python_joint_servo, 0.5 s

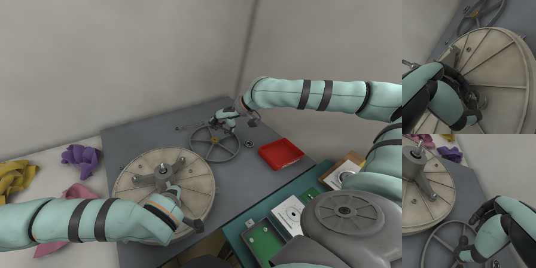R joints 52 102 -50 121 112 -49 13, 431 -325 191, 0 0 -100, 82 57 0, 13, tips 14 22 91, 14 57 91, 5 37 62. L joints 78 17 -84 119 67 -108 126, 319 -98 67, 0 0 -100, -89 45 0, 5, tips 14 -26 90, 17 -50 92, 6 -36 56. Torso joints 277. Base. Head -30 38. Camera 115 -46 560, 62 -39 -68, -49 -87 4
right.servo_j([0.904, 1.781, -0.870, 2.115, 1.952, -0.856, 0.231])
right.gripper.move(0.013)
right.move_thumb(0.014, 0.022, 0.091)
right.move_index(0.014, 0.057, 0.091)
right.move_middle(0.005, 0.037, 0.062)
left.servo_j([1.357, 0.298, -1.466, 2.082, 1.170, -1.882, 2.202])
left.gripper.move(0.005)
left.move_thumb(0.014, -0.026, 0.090)
left.move_index(0.017, -0.050, 0.092)
left.move_middle(0.006, -0.036, 0.056)
torso.move(0.277)
base.move(0.000, 0.000, 0.000)
head.move(-0.517, 0.666)

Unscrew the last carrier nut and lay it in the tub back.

right.servo_j([0.902, 1.783, -0.870, 2.113, 1.957, -0.852, 0.223])
right.move_index(0.014, 0.058, 0.091)
left.servo_j([1.436, 0.499, -1.498, 1.982, 1.292, -0.933, 0.709])
left.gripper.move(0.011)
left.move_thumb(0.014, -0.023, 0.090)
left.move_index(0.015, -0.056, 0.092)
left.move_middle(0.006, -0.036, 0.061)
head.move(-0.519, 0.665)
